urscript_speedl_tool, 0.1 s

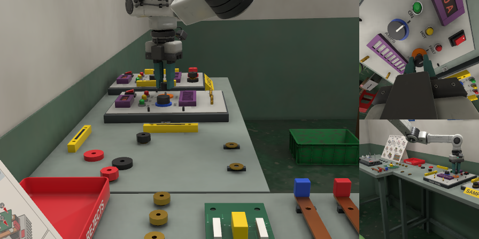R -48 244 1116, 0 100 0, -90 0 44, 24. Base. Camera 310, -1 30 95, 100 3 0

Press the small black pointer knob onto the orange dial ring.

speedl(in_tool([0.000, 0.000, 0.000, 0.00, 0.00, 0.00]), a=5)
rq_move(255)
set_base([0.000, 0.000, 0.00])
